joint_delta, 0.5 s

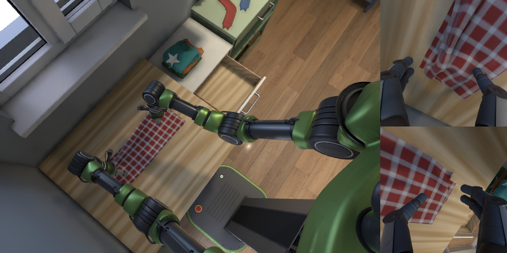R joints -12 27 68 18 -102 68, 629 -116 826, 22 -28 -93, 56 -75 36, 66, tips 0 -42 146, 12 41 146, -12 41 147. L joints 5 34 51 14 -115 20, 624 246 797, 13 0 -99, -91 -40 -12, 116, tips 0 67 146, 12 -66 147, -12 -66 147. Torso joints 645. Base. Camera 285 133 1918, 15 -24 -96, -79 -61 3

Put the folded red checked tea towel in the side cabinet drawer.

R511516510550488584504t500499500i500501500m500502500 L513427659583524623478t500488500i500511500m500513500 B500500500
